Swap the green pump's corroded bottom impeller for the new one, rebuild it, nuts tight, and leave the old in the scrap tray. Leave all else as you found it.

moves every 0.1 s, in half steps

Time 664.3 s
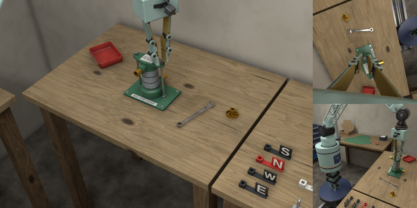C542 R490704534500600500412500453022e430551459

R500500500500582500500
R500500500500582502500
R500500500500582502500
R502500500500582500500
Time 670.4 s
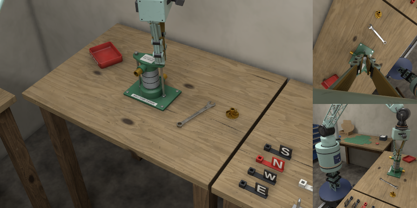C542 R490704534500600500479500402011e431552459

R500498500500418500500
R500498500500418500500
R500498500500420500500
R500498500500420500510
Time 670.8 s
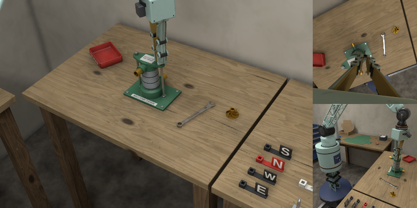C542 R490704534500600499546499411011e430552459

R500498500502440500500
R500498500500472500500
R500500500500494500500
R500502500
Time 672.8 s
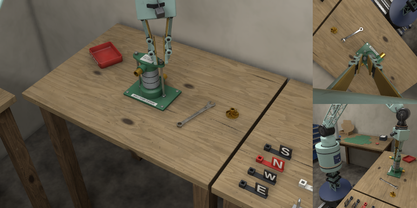C542 R490704534500600500400500503022e430551459

R500500500500582500500
R500500500500582500500
R500500500500582500500
R500500500500582500500
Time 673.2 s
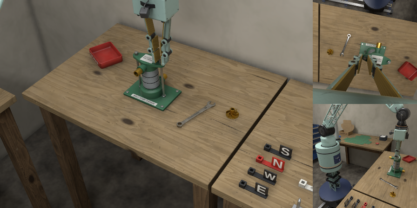C542 R490704534500600500421500561022e430551459

R500500500500580500500
R500500500500580500500
R500500500500582500500
R500500500500582500500
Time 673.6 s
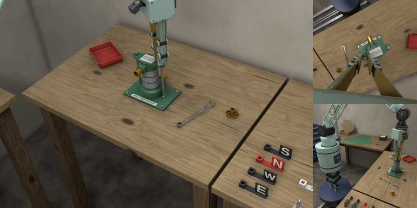C542 R490704534500600500471500596022e430551459

R500500500502582500500
R500500500502582500500
R500498500500582500500
R500500500500582502500
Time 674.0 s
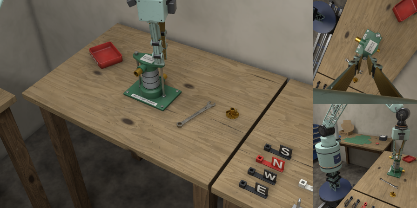C542 R490704534500600500532500595022e430551458

R500500500500582500500
R500500500500580500500
R500500502500580500500
R502502500500582500500
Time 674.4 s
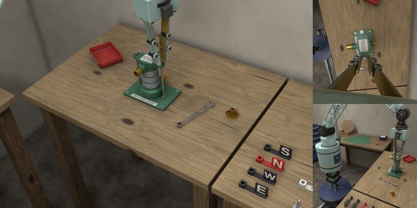C542 R490704534500600500576500565022e430551459

R500500500500582500500
R498500500500580500500
R500500500500554500500
hold
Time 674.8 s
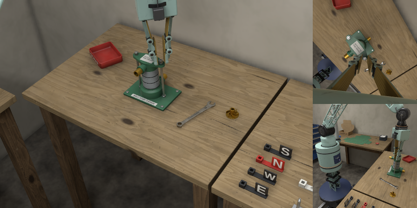C542 R490704534500600500599500515022e430551459

R500500500500502500500
hold
R500500500500500500478
hold
hold
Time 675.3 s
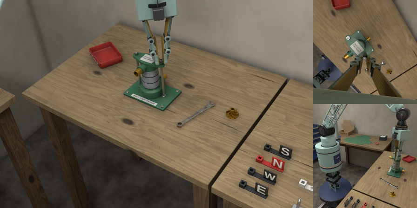C542 R490704534500600500599500515012e430551459

hold
hold
hold
R500498500500498500500
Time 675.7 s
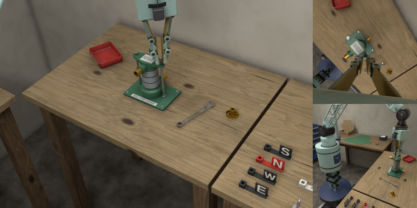C542 R490704534500600500599500515011e430551459

R500498500500472500500
R500498500500438500500
R500498500500422500500
R500498500500420500500
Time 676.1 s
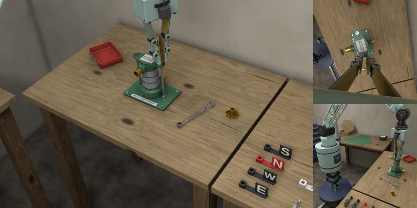C542 R490704534500600500582500557011e430551459

R500498500500418500500
R500498500500418500500
R500498500500418500500
R500498500500418500500
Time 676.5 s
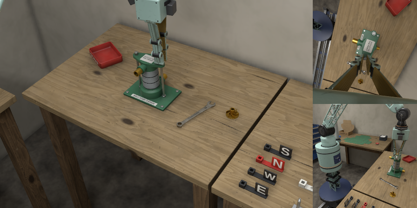C542 R490704534500600500534500594011e430551459

R500498500500418500500
R500498500500418500500
R500498500500418500500
R500498500500420500500
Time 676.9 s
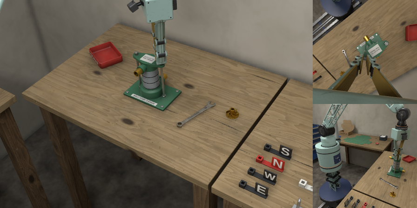C542 R490704534500600500480500598011e431551459

R500498500500418500500
R500498500500418500500
R500498500500418500500
R500498500500420500500
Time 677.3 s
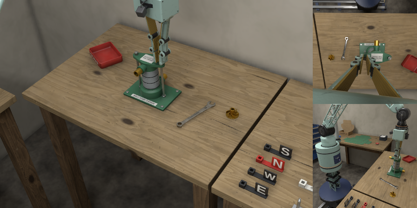C542 R490704534500600500422500562011e431552459

R500498500500420500500
R500498500500418500500
R500498500500418500500
R500498500500418500500
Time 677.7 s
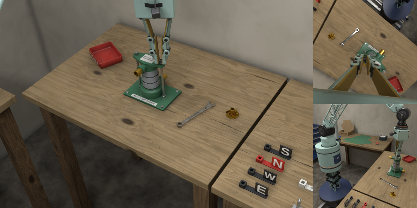C542 R490704534500600500400500506011e430552459

R500498500500418500500
R500498500500418500500
R500498500500418500500
R500498500500418500500
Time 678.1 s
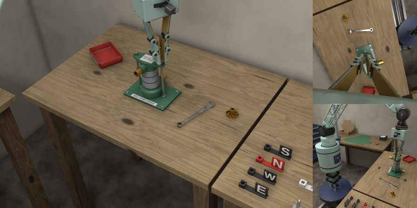C542 R490704534500600500416500446011e430551459

R500498500500420500500
R500498500500420500500
R500498500500418500500
R500498500500418500500
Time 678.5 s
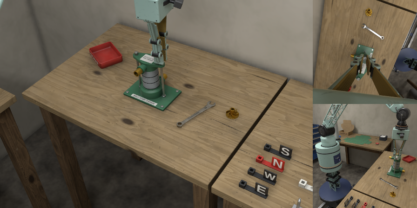C542 R490704534500600500455500411011e430551459

R500498500500418500500
R500498500500418500500
R500498500500418500500
R500498500500418500500
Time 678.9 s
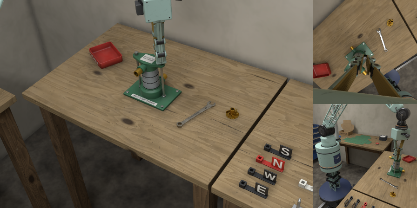C542 R490704534500600500516500401011e430551459

R500498500500418500500
R500498500500424500510
R500498500500454500500
R500498500500484500500
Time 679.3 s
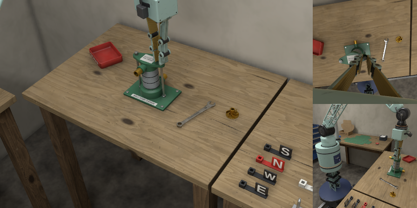C542 R490704534500600500563500422022e430551458

hold
R500502500500506500500
R500502500500536500500
R500500500500566500500
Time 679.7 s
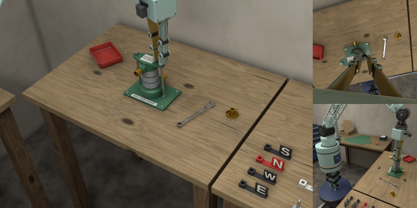C542 R490704534500600500548500412022e430551458

R500500500500580500500
R500500500500582500500
R500500500500582500500
R500500500500582500500
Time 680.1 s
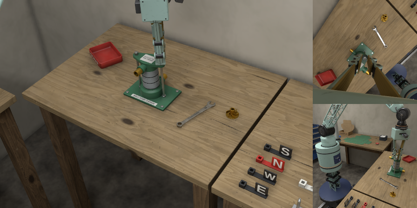C542 R490704534500600500496500400022e430551459

R500500500500582500500
R500500500500582500500
R500500500500582500500
R500500500500582500500
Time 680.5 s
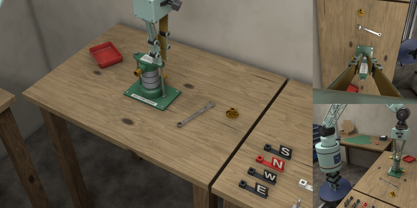C542 R490704534500600500433500426022e430551459

R500500500500582500500
R500500500500582500500
R500500500500582500500
R500500500500580500500
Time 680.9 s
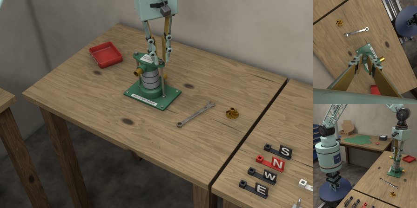C542 R490704534500600500402500479022e430551459

R500500500500580500500
R500500500500582500500
R500500500500582500500
R500500500500582500500
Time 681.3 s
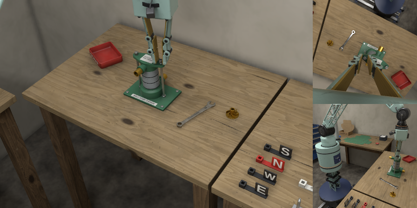C542 R490704534500600500408500539022e430551459

R500498500500582500500
R500500500500582500500
R500500500500582500500
R500500500500582500500
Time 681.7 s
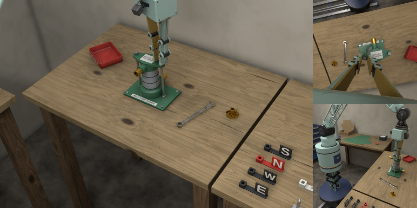C542 R490704534500600500448500586022e430551459

R500500500500582500500
R500500500502580500500
R500500500502580500500
R500500500500582500500
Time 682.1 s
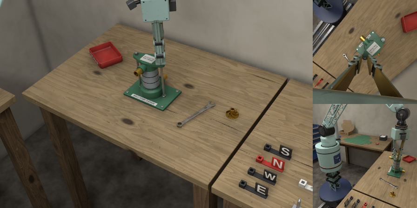C542 R490704534500600500507500600022e430551458

R500500500500582500500
R500500500500582500500
R500498500500582500500
R500502500500582500500
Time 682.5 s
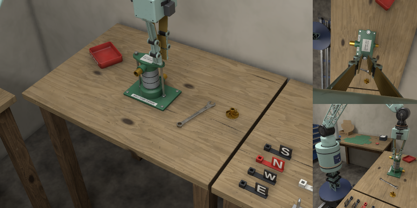C542 R490704534500600500564500577022e430551458

R500502500500580500500
R500500500500580500500
R500500500500582500500
R500500500500572500500
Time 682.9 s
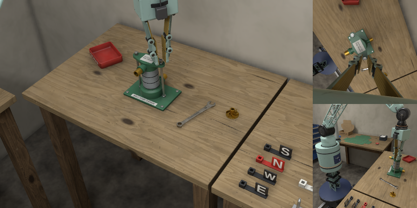C542 R490704534500600500597500526022e430551459

R500498500500540500500
R500500500500512500500
hold
hold
R500500500500500500478
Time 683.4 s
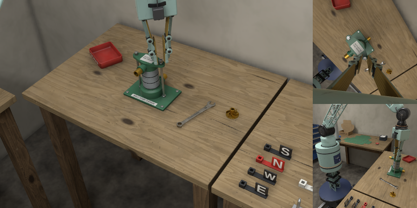C542 R490704534500600500599500515022e430551459

hold
hold
hold
hold
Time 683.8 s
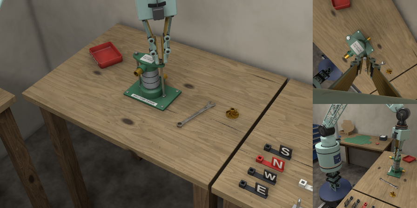C542 R490704534500600500599500515012e430551459

hold
R500500500500490500500
R500500500500458500500
R500500500500432500500
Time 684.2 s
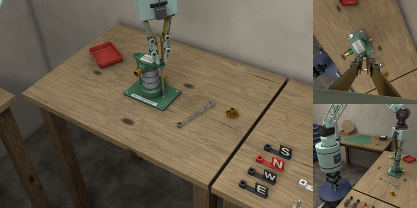C542 R490704534500600500594500535011e430551459

R500500500500422500500
R500500500500420500500
R500498500500418500500
R500498500500420500500
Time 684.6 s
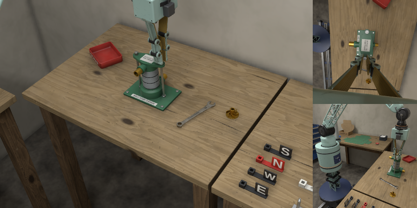C542 R490704534500600500557500582011e430551458

R500498500500420500500
R500498500500420500500
R500498500500420500500
R500498500500418500500
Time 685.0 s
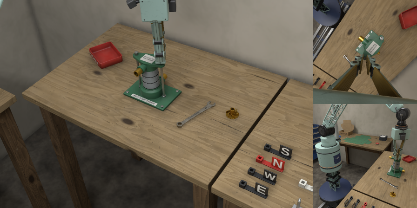C542 R490704534500600500499500600011e430551458

R500498500500418500500
R500498500500420500500
R500498500500420500500
R500498500500420500500
